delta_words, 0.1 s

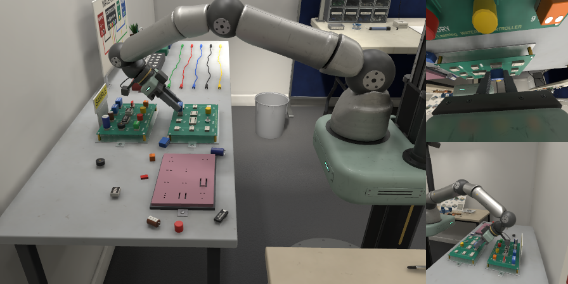R -115 496 1095, 71 71 -2, 3 -1 100, 28. Base. Camera 559, 0 50 87, 100 0 0

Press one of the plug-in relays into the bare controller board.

R down 2 ccw 1 close 27 B500500500
